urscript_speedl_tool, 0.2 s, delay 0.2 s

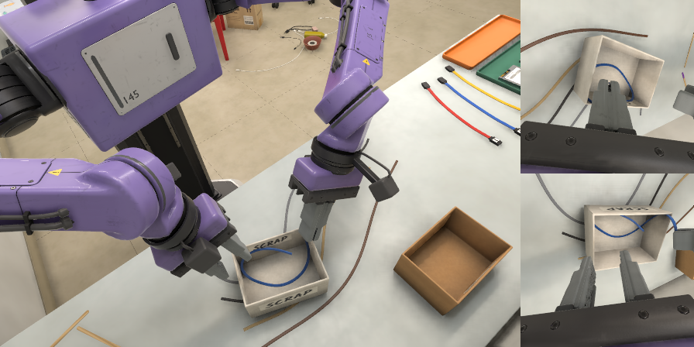R -98 455 190, 33 94 3, 82 -30 49, 33. L 24 477 243, -29 86 -41, -84 -44 -33, 2. Camera 591, -9 79 60, 99 12 0

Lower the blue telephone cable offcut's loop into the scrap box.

speedl(in_tool([0.052, -0.102, -0.068, -0.21, -0.03, -0.04]), a=5) # right
rq_move(165) # right
speedl(in_tool([-0.024, 0.091, 0.138, 0.53, -0.16, -0.07]), a=5) # left
rq_move(241) # left
